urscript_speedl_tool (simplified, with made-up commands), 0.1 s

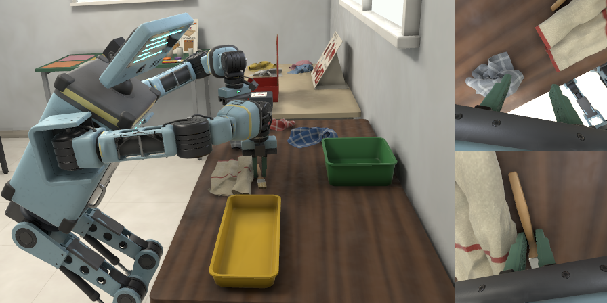R 69 633 1453, 0 100 0, 100 0 3, 16. L 1 504 1652, -1 100 1, -79 0 -61, 62. Base. Camera 645, -2 35 93, 100 6 0

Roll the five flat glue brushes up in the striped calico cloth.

right: speedl(in_tool([0.000, 0.000, 0.000, 0.00, 0.00, 0.00]), a=5)
right: rq_move(235)
left: speedl(in_tool([0.000, 0.000, 0.000, 0.00, 0.00, 0.00]), a=5)
left: rq_move(112)
set_base([0.000, 0.000, 0.00])
